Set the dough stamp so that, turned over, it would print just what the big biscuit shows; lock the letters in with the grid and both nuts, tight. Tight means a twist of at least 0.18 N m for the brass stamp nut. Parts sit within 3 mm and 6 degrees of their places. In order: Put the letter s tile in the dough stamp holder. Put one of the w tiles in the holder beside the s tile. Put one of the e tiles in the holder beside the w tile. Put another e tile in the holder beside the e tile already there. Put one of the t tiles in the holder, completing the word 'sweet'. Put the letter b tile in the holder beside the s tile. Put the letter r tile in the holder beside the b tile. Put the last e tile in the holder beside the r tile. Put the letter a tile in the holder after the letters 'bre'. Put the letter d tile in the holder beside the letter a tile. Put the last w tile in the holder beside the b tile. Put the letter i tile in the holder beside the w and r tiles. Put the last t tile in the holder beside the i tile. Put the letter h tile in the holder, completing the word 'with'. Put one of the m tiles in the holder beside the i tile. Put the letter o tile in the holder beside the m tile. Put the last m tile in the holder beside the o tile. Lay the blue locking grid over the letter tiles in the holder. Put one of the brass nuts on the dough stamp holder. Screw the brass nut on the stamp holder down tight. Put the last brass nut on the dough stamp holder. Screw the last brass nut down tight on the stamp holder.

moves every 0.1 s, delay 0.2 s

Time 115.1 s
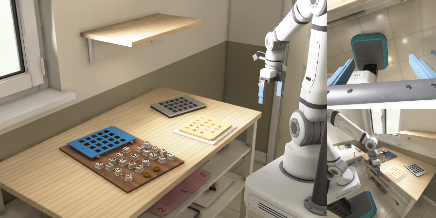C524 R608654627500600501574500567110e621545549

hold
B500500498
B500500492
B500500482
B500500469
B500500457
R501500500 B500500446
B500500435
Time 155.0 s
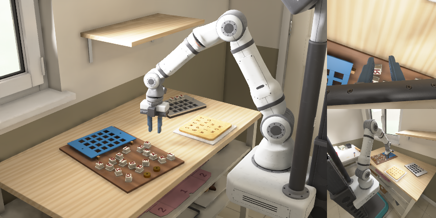C524 R492693628499600501596501471029e562577607

R489504437500489500500
R490506438500490500500
R491508446499491500500
R493509457499493500500
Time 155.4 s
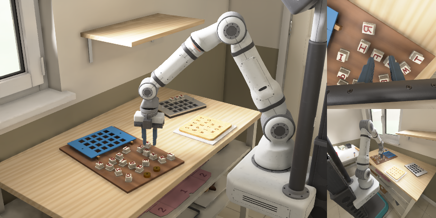C524 R487695602499600501599501486029e560577597

R495508472499496500500
R497505484500498500500
R498502494
hold
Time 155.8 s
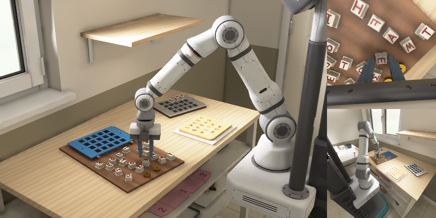C524 R485698589499600500600501493029e556579592

hold
hold
R501507500
R501514500
R501516500
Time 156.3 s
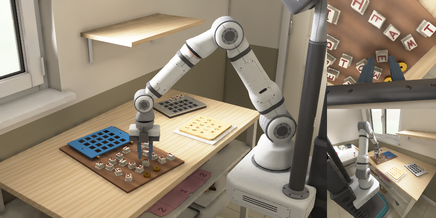C524 R485698589499600500600501494029e556580591

R500511500
R500505500
hold
R500500500
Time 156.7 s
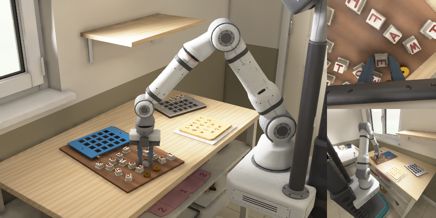C524 R485704589499600500600501493029e553581591

hold
R500500500500499500471
hold
hold
hold
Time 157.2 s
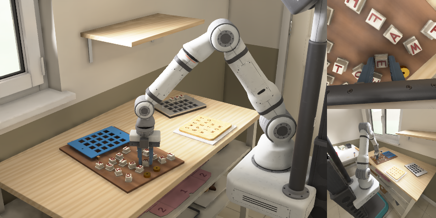C524 R485704589499600500600501494025e553581591

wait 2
R500499500
R500494500
R500488500
R501482500
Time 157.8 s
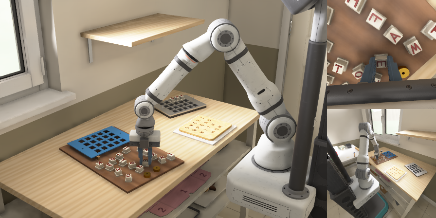C524 R485704589499600500600501494022e553581591

R501481502500501500500
R501483511500502500500
R503488523500504499500
R505490538500506499500
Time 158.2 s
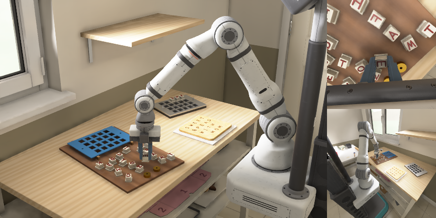C524 R485697589499600500600501494022e557579592

R507491549500509500500
R508492559500510500500
R508494565500511500500
R508497568500512500500
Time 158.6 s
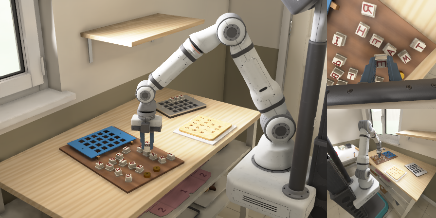C524 R487693606499600500599501484022e561577600

R509498568501512500500
R510499567501511500500
R509500567501511500500
R509500568501511500500
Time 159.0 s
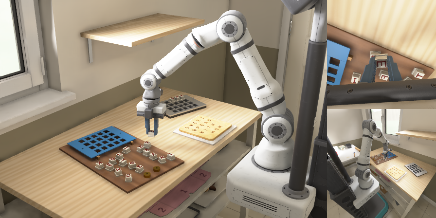C524 R491691633499600500595501468022e562578611

R509500568501512500500
R509500568500512500500
R509500568500511500500
R508500568501511500500
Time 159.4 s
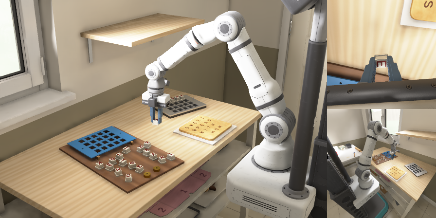C524 R495691661499600500588501453022e562581623

R508500567501512500500
R509500567501512500500
R509501568500511500500
R509501568500511500500
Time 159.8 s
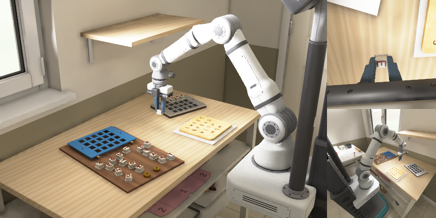C524 R499691688499600500580501439022e560588637

R508502567501512500500
R509504567501512500500
R509506566501511500500
R508509558500509500500
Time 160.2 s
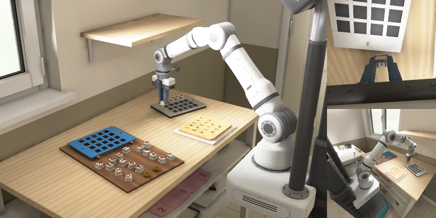C524 R503692716499600500568501427022e559600653

R506510545501508500500
R503508529501505500500
R502505516501503500500
R501502507
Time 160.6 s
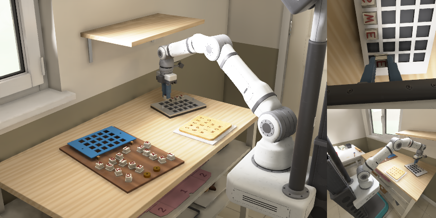C524 R506695738499600500559501419022e558615665

hold
hold
hold
R499506500
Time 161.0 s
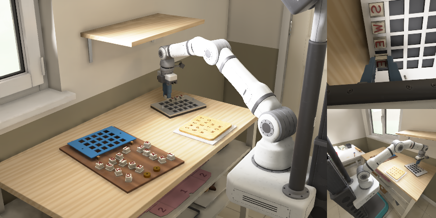C524 R506696741499600501558501418022e558617666

R499513500
R499515499
R500512499
R501509499
R501507500
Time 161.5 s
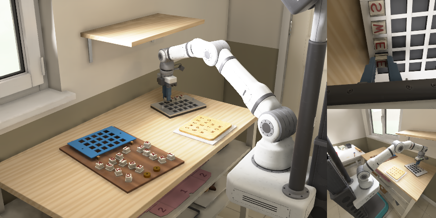C524 R506701741499600501558501418022e558618667

R500503500
hold
hold
R500500500500499500510
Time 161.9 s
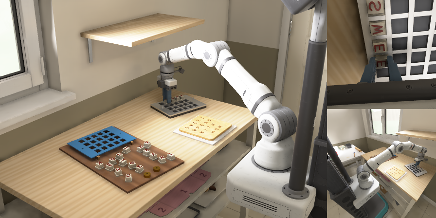C524 R506703741499600501557501418022e557619667

R500500500500499500507
hold
hold
R500495500
R500485500
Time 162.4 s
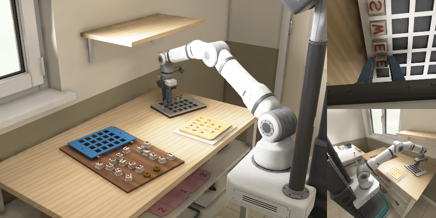C524 R506703741499600501558501419029e557619667

R500480495
R501484485
R501489471500499500500
R501490459500498500500
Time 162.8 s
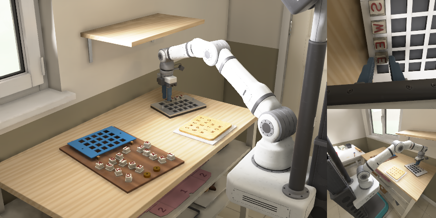C524 R506698739499600501558501419029e558615664

R501490449500497500500
R502492442500497500500
R502495438499497500500
R503497437499497500500
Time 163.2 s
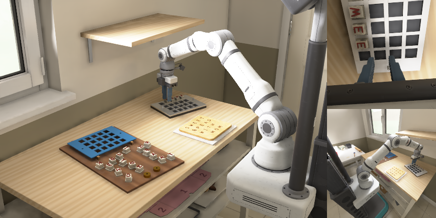C524 R506694722499600501561501420029e561599652

R502498438499497500500
R502499437
R502499437500497500500
R502499438500497500500
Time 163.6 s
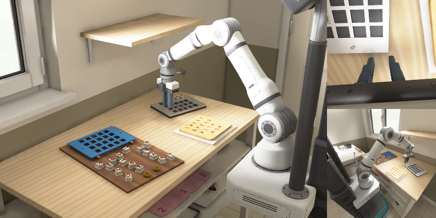C524 R507693696499600501564501423029e564586637

R502499438499497500500
R502500438499497500500
R502500437499497500500
R502499437500497500500
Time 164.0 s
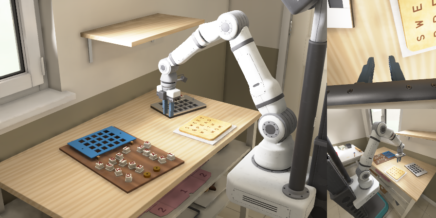C524 R508693671499600501567501425029e568578624

R502499438500497500500
R502500438499497500500
R502500438499497500500
R502501438499497500500
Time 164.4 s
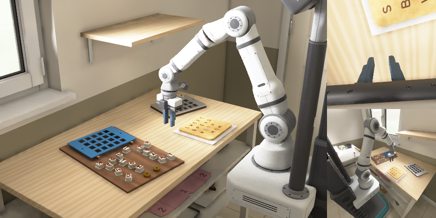C524 R508693645499600501570502428029e572573611

R502502438500497500500
R501505438499497500500
R501507443
R501509452499498500500
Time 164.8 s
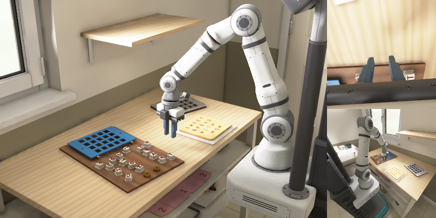C524 R509694620499600501573502431029e574571601

R501509465
R500507479
R500504490
R499501496
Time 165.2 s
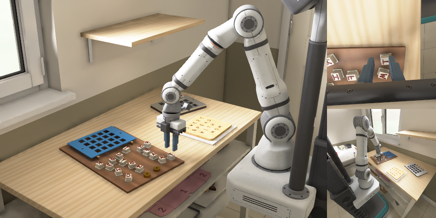C524 R509697602499600500574501433029e573571596

R499500499500499500500
hold
hold
R500507500
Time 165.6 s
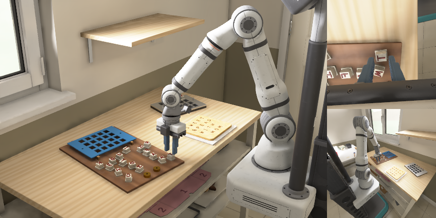C524 R509698600499600500575501434029e573571596

R500514500
R500516500500499499500
R500511500
R500505500
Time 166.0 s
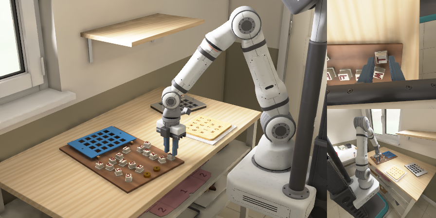C524 R509702600499600500575501434029e569573596

hold
R500500500
hold
R500500500499500500471
hold
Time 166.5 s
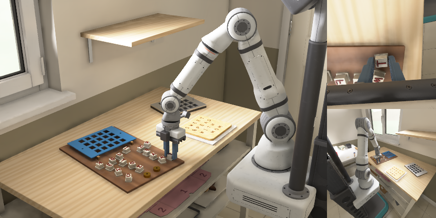C524 R509704600500600500575500434029e568573596

hold
hold
R501499500
R501494500
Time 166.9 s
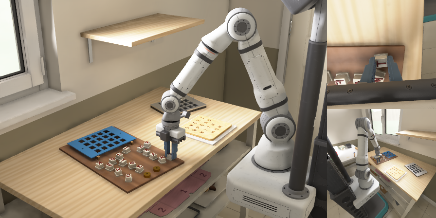C524 R509704600500600499575500434022e568573596

R500488500
R500483500
R500481502
R499483511501501500500
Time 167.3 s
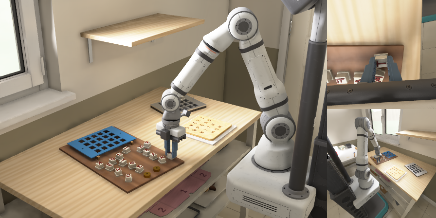C524 R509701600499600499575500434022e571572596

R498487522
R496490537500502500500
R496491549500503500500
R496492559500503500500
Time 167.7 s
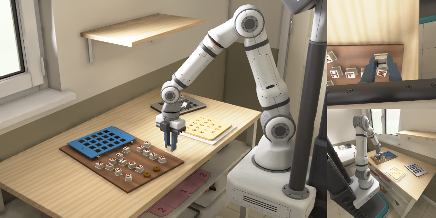C524 R509695606499600500575500434022e575571599

R495495563500503500500
R494497566501503500500
R494499567501504500500
R495499567501504500500
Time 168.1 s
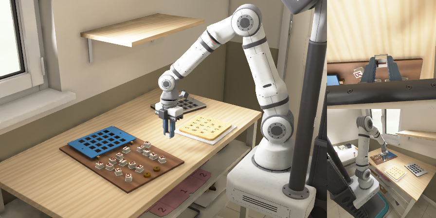C524 R507692630499600499572500430022e573572608

R495500567501503500500
R495500567501503500500
R494501567501503500500
R494501567501503500500
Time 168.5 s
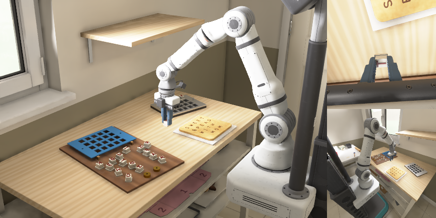C524 R505691657499600500568500427022e568577620

R494500566501503500500
R495500566500504500500
R495500567500504500500
R495501567501503500500
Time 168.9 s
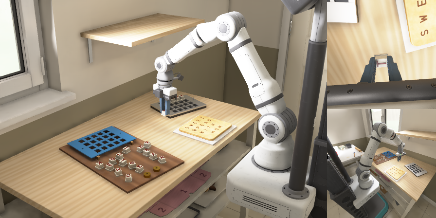C524 R503691684499600500565500424022e563586635

R494502566501503500500
R494504566501503500500
R495507565501504500500
R496509556501503500500
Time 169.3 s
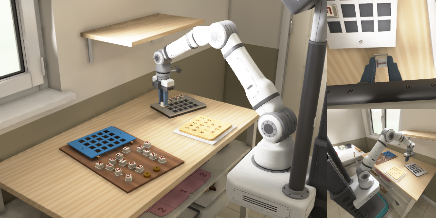C524 R501692712500600500561500421022e558599650

R497509544501502500500
R497508529
R498506517501501500500
hold
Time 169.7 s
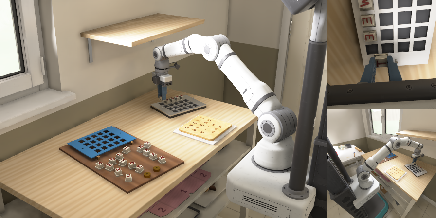C524 R500695733500600500558500419022e555615662

R500500501
R500499500
hold
R500501500
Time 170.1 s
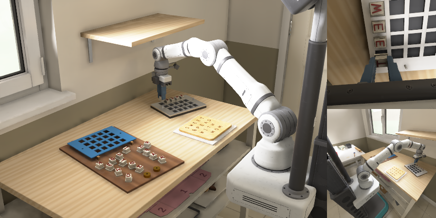C524 R500696736500600501558501418022e555617663

R500506500
R500512499
R500514499
R500512499
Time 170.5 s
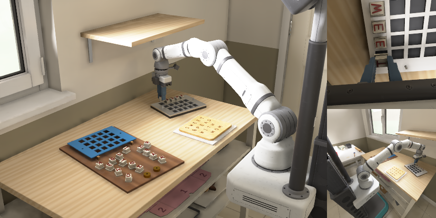C524 R500699736500600501558501418022e555618664

R500509500
R500508500
hold
hold
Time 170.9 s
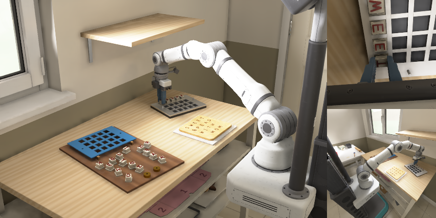C524 R499703736500600501558501418022e554619664

R500501500500500500510
R500501500500500500507
hold
hold
R500497500
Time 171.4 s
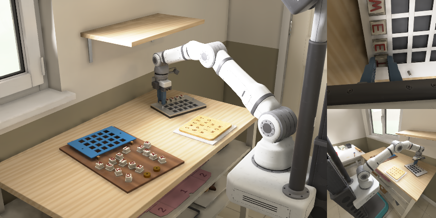C524 R499703736500600501558501418030e554619664

R500489500
R500481498
R497482490
R494487478
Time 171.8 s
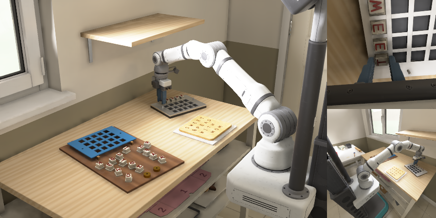C524 R499700736500600501558501418029e554618664

R489490464
R486489453
R482491443500499500500
R480494438
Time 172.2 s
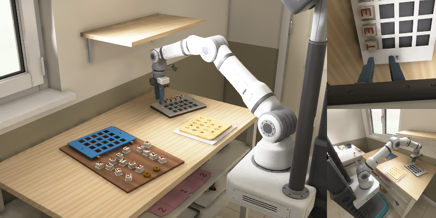C524 R495695723500600501558501418029e554608656

R480497435
R480498435
R480498436499499500500
R480499436
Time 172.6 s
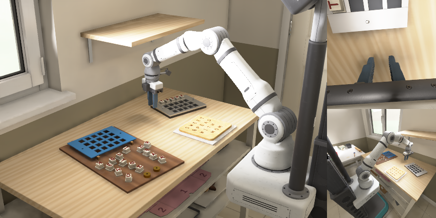C524 R487693697500600501558501419029e552597641

R481499436
R480499435
R480499436
R480500436
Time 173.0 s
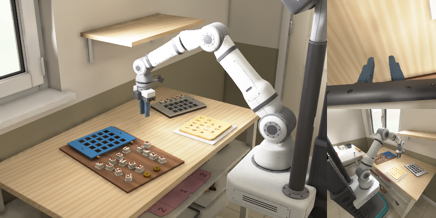C524 R479693671500600501559501419029e549592628

R480500436500499500500
R480500436
R480500436499499501500
R480500436
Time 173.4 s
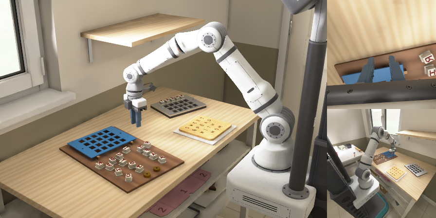C524 R470693644500600501560501420029e546589616

R480500436
R480502436500499500500
R480504436
R481506437
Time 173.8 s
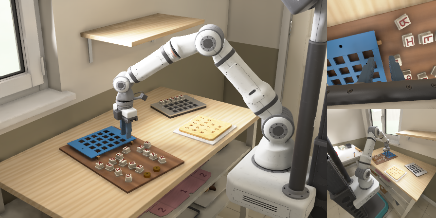C524 R462694618499600500560501420029e542590605

R483508445
R486509457
R491508473
R495505484
